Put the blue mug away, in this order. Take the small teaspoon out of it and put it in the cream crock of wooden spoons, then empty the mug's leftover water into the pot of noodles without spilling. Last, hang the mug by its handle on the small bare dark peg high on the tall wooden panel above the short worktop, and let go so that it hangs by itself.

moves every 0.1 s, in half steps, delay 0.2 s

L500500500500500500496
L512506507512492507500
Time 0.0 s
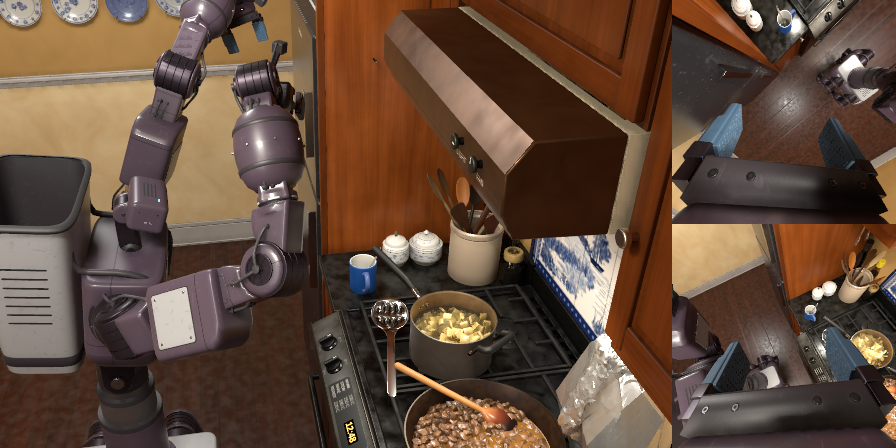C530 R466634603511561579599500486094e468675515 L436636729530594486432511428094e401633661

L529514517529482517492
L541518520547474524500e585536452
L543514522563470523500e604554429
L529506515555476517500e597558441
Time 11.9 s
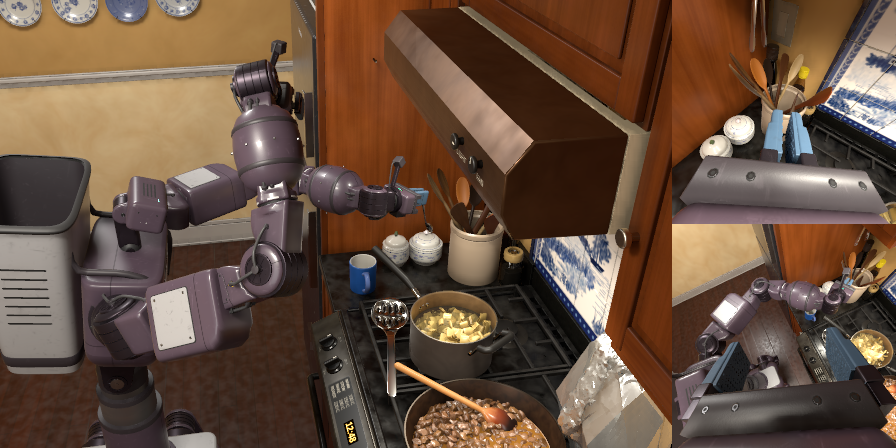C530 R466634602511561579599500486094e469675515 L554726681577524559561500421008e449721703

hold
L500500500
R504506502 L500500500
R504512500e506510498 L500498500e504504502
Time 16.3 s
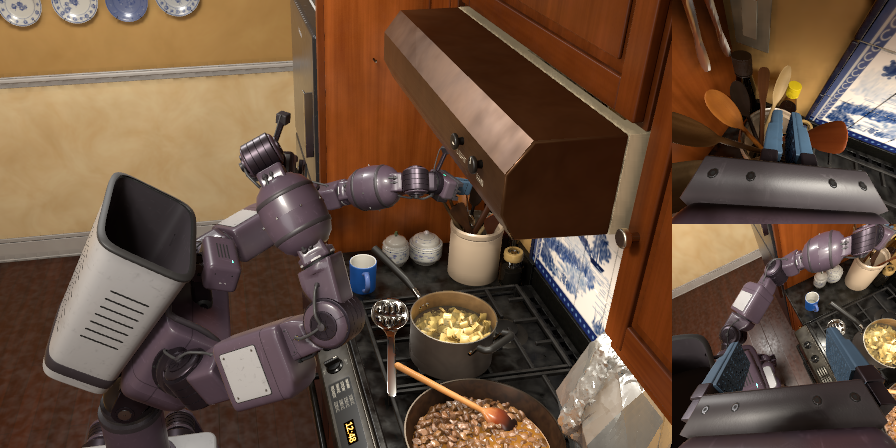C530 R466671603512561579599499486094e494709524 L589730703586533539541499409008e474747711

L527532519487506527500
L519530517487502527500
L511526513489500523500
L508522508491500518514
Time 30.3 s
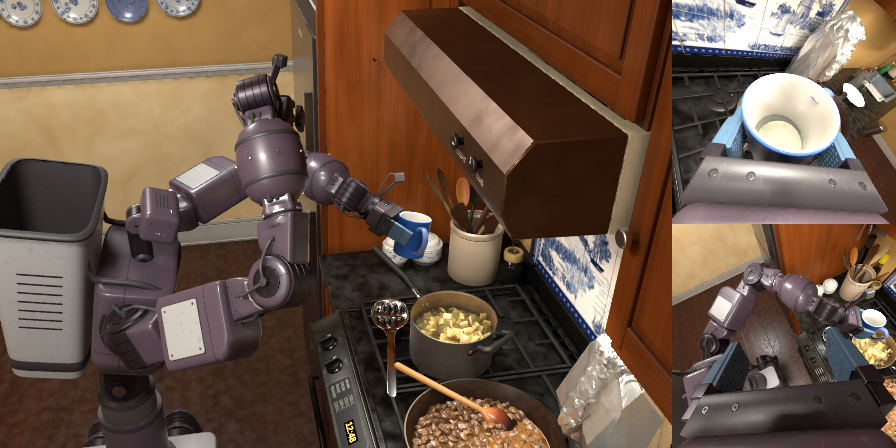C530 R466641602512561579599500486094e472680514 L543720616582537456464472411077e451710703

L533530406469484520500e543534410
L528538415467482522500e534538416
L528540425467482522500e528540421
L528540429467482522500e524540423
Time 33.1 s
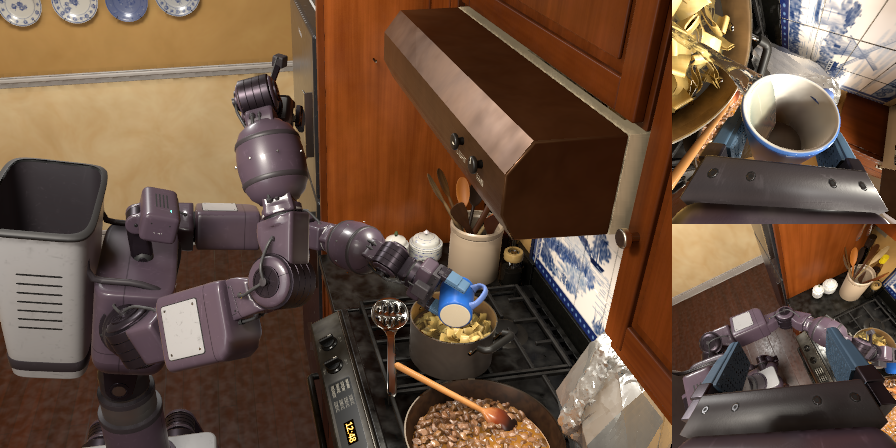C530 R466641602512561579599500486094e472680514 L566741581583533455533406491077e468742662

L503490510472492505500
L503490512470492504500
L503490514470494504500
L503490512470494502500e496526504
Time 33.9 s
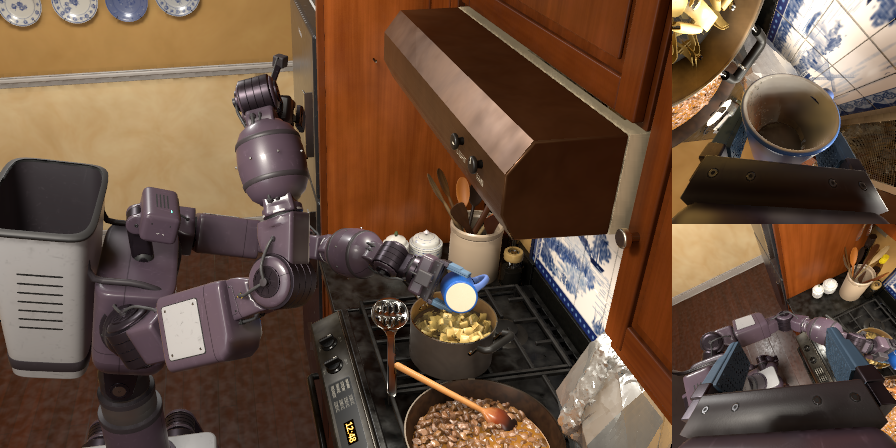C530 R466641603512561579599500486094e472681514 L567738586586519453538414534077e466754663

hold
R500500500
hold
hold
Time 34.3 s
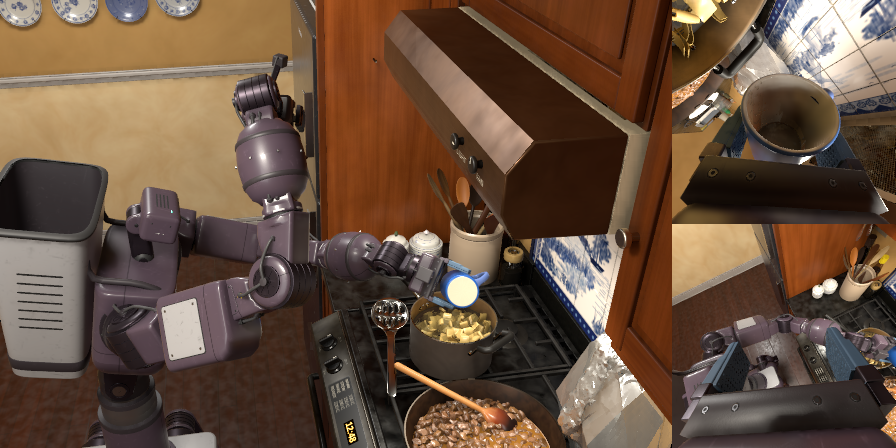C530 R466641603512561579599500486094e472680514 L568738588587516453538418543077e465758662

L496492496508504496500
L494488494520506495500
L493480490532508494500
L493476488542512494500
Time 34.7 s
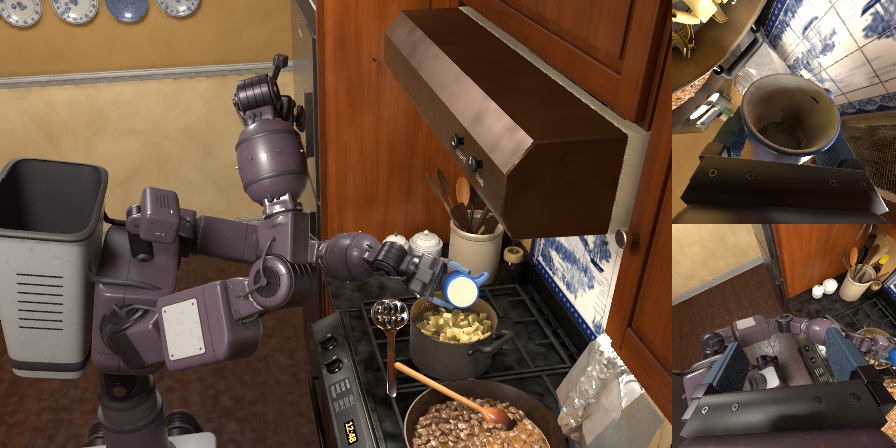C530 R466641603512561579599500486094e472680514 L568738588587516453538417541077e465758662

L491472488548512492500
L490472492549512490500
L486470503549508490500e505432512
L483462521549500490500
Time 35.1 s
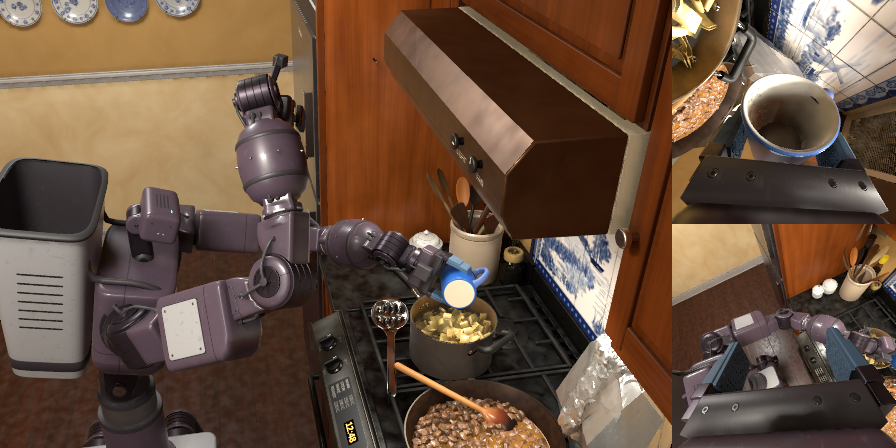C530 R466641603512561579599500486094e472680514 L566733585584526452536407512077e467746664

L473452553545488490500
L466448582539476490500
L463446606531468490500
L462444612525464487500e480458571
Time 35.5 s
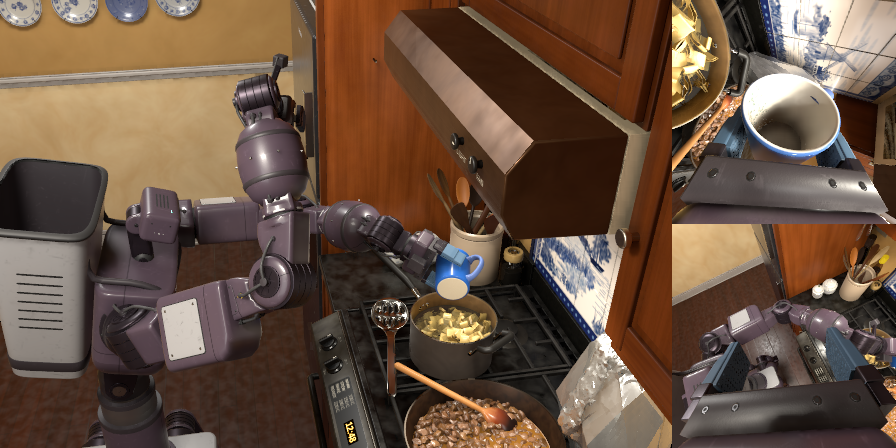C530 R466641602512560579599500486094e472680514 L562725590586536464530407479077e467733668

L460442614523462487500e477456567
L460442616525460487500e475456563
L458444616523460487500e473460559
L460446618523460487500e471462557
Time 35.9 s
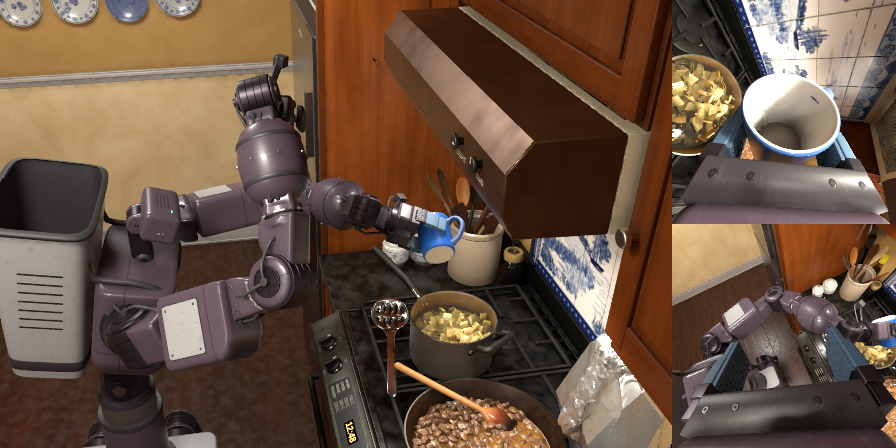C530 R466641603512561579599500486094e472680514 L554714612594533493529410467077e463724683

L460444618521460487500e467464552
L460444618519460487500e468466548
L460448618519460485500e464464548
L462454620517458485500e458448548
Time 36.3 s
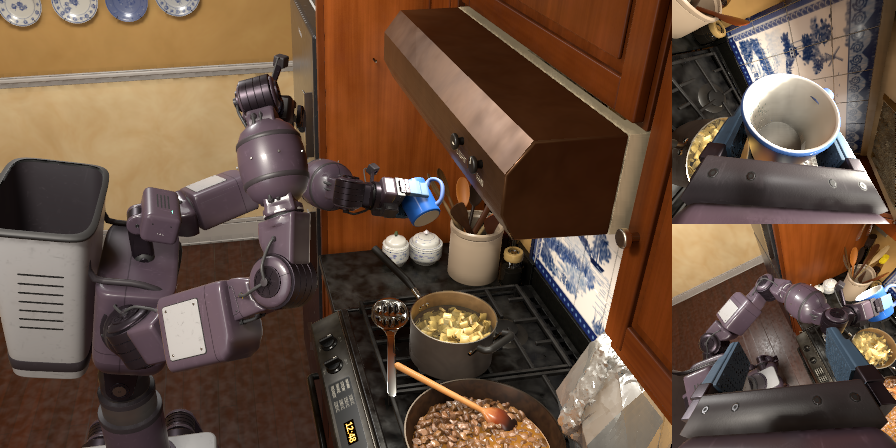C530 R466641603512561579599500486094e472681514 L545703637594523525532414460077e457716695

L464454624515458485500e450432546
L462454624513456485500e448436541
L462454624511456485500e450444534
L464458622509456484500e453450528
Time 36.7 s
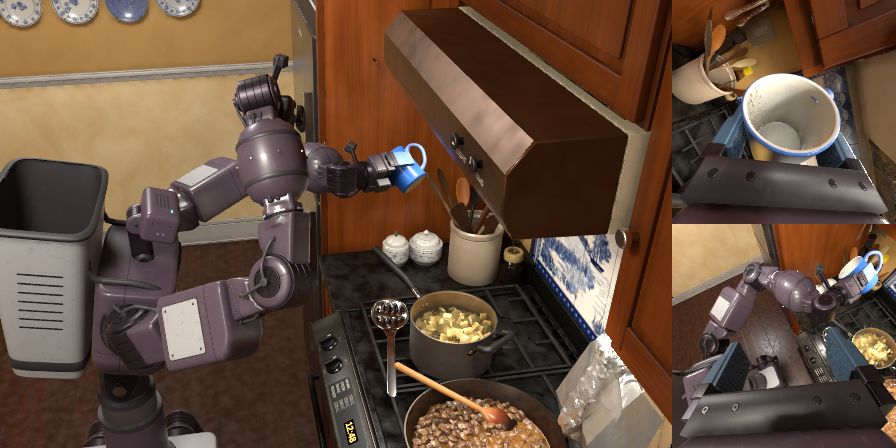C530 R466641603512561579599500486094e472681514 L537693662584509554535416459077e448705705

L466462624509458484500e453450524
L466464624509458484500e459460520
L464462622507456484500e461464516
L464460620507456484500e464456506
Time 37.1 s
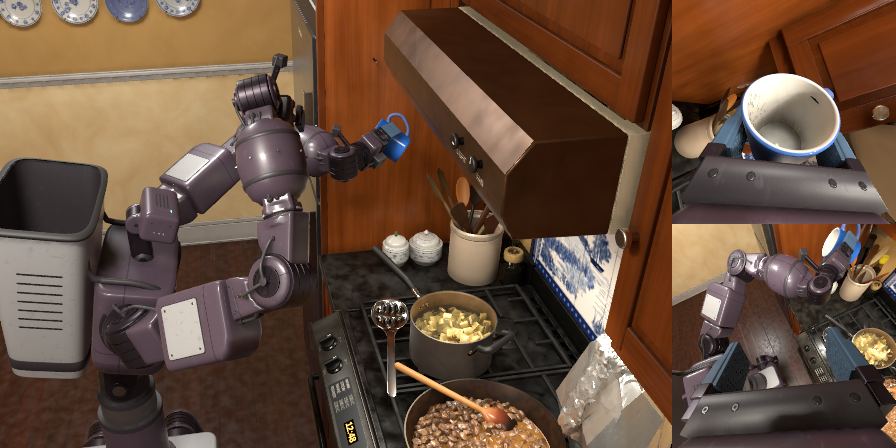C530 R466641603512561579599500486094e472680514 L529684688563496578538415464077e438694712

L469462605509462484500e470462502
L473464589507468488500e476470497
L485474563504478492500e488480495
L490478542502486494500e494484494
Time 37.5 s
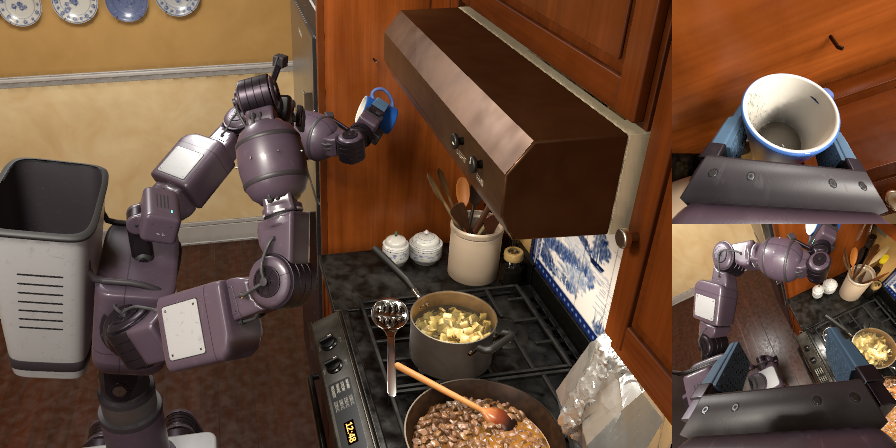C530 R466641603512561579599500486094e472680514 L521677713536485592539412471077e430686714

L495488520502492496500e500492494
hold
hold
hold
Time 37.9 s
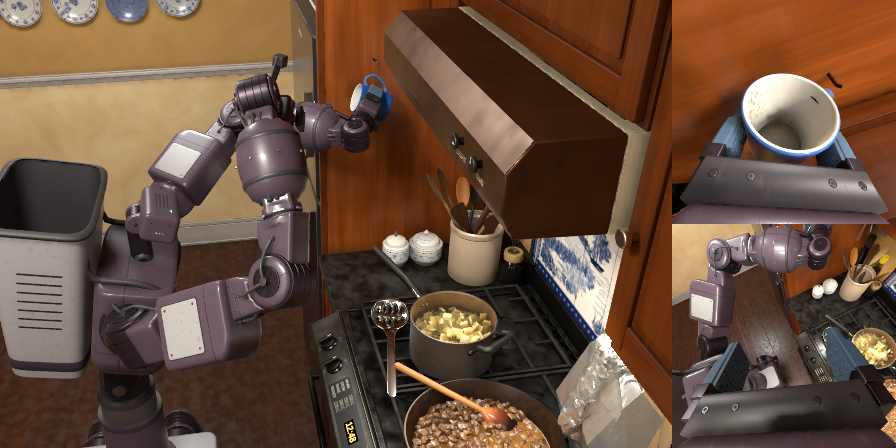C530 R466641603512561579599500486094e472680514 L518672723523482596538411474077e428683713

hold
hold
L502486500
L506472500
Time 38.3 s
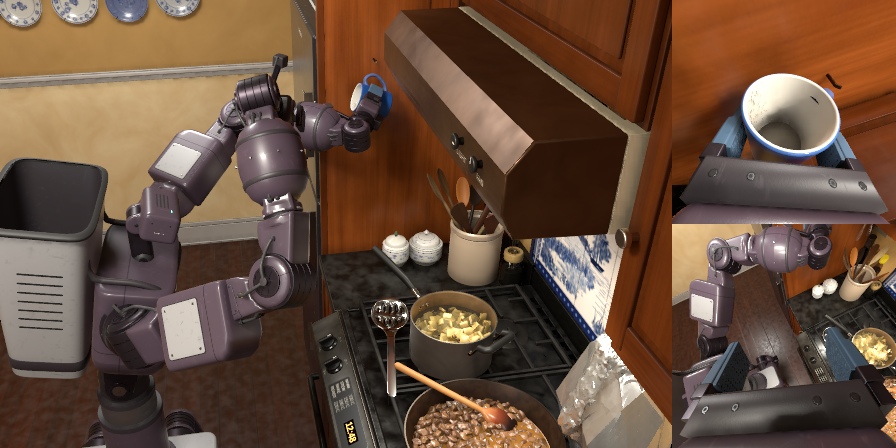C530 R466641603512561579599500486094e472680514 L518672723523482596538411474077e428683712

L506454498500502500500e497480486
L508446498502502502500e495464474
L506444506
L505454512
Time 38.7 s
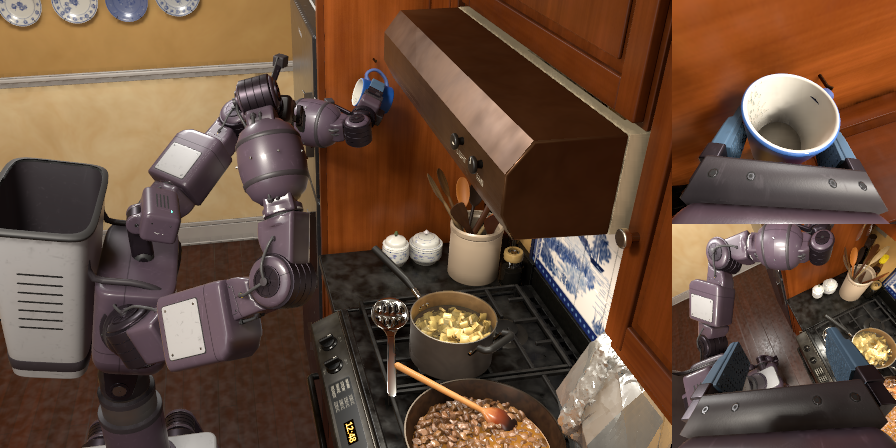C530 R466641603512561579599500486094e472680514 L520667724523482596538411474077e429681711

L503478520
L499496524500500500500
L495506524
L495504522
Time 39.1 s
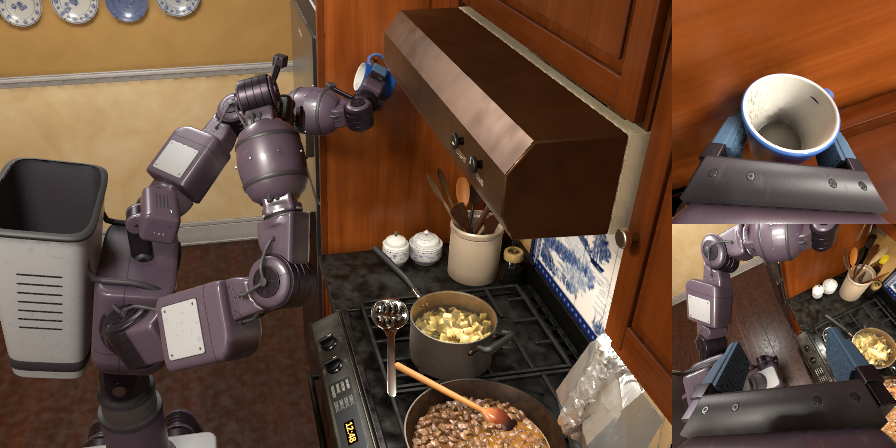C530 R466641603512561579599500486094e472680514 L521658726524482595539412473077e428677708

L495506522
L497506520
L497510516
L498510508
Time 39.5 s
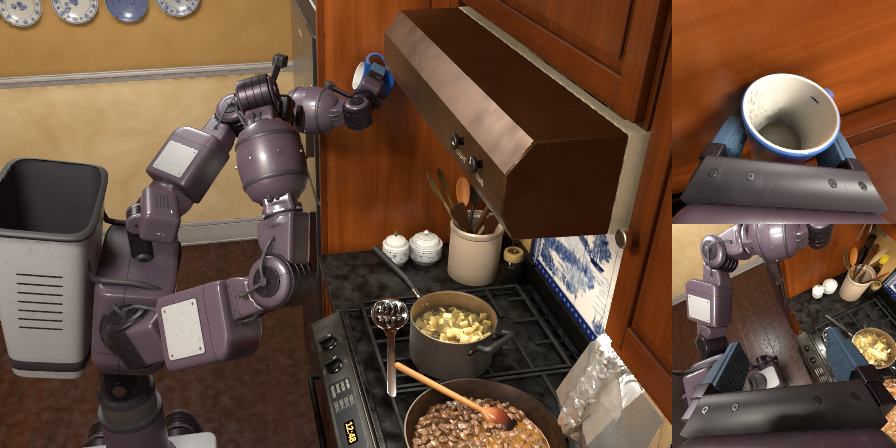C530 R466641603512561579599500486094e472680514 L520660731524482595539412474077e426678710

L498510504
L500508500
L500506500
hold
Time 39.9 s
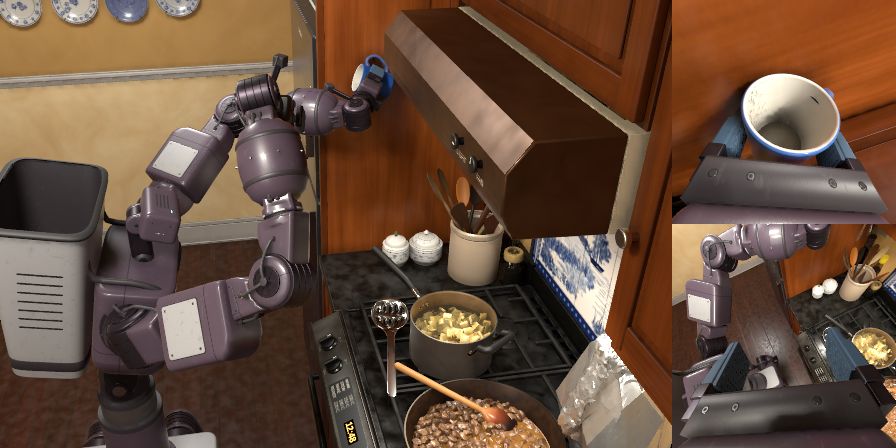C530 R466641603512561579599500486094e472680514 L519662733524482595539412473077e426679712

hold
L500500500500500500517
hold
hold
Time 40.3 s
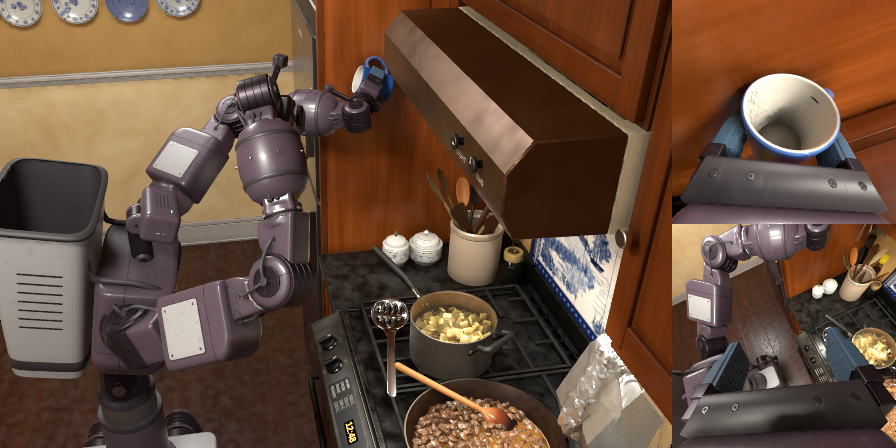C530 R466641603512561579599500486094e472680514 L520663733524482595539412473077e426679712

hold
hold
hold
L498500498
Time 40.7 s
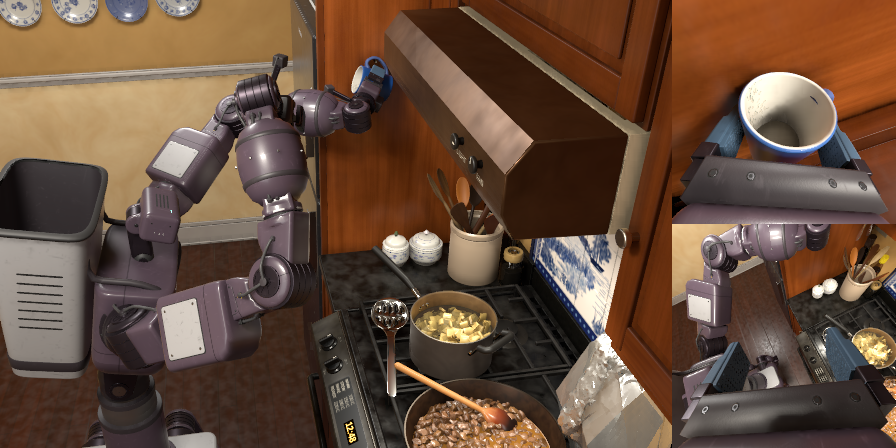C530 R466641603512561579599500486094e472680514 L520663733524482595539412473093e426679712

L497502488
L493504476
L488508457
L483512447e494486492
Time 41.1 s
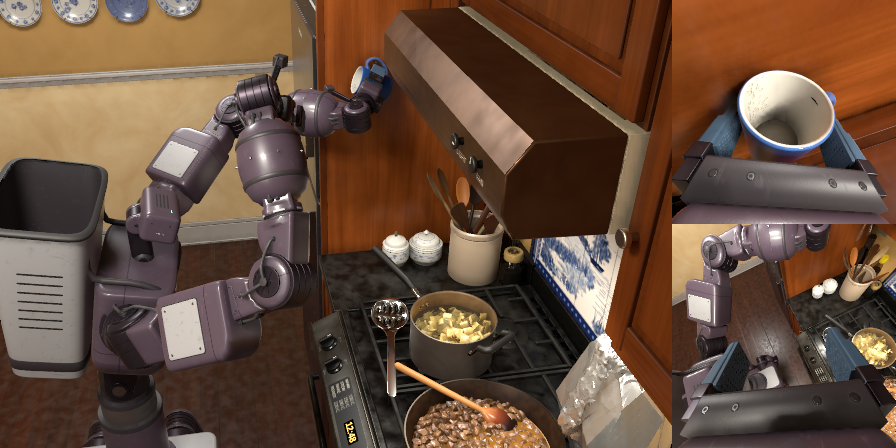C530 R466641603512561579599500486094e472680514 L519663732524482595539412473094e426679712

L471516438500504500500
L461520432500508500500
L449526431498510500500
L443530433498512500500
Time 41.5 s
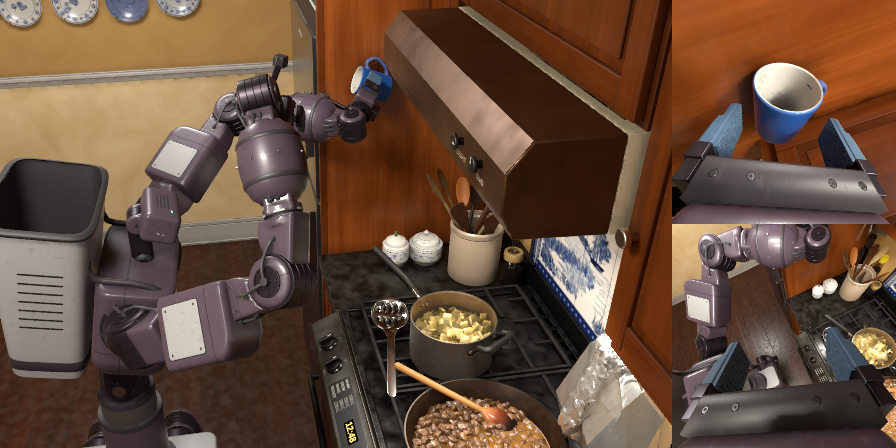C530 R466641603512561579599500486094e472681515 L516666721525482595539412473094e425677711

L451526443500512500500
L462520458500510500500
L479512479
hold
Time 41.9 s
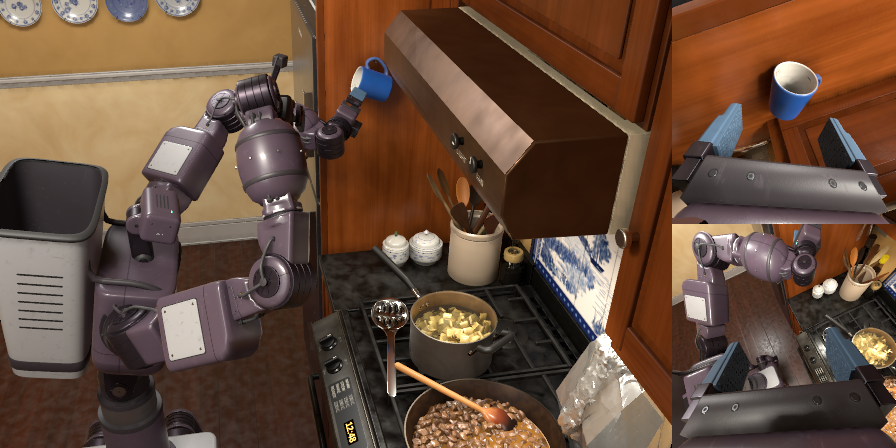C530 R466641603512561579599500486094e472681515 L505671707533482593536412470094e420677715

hold
hold
hold
hold
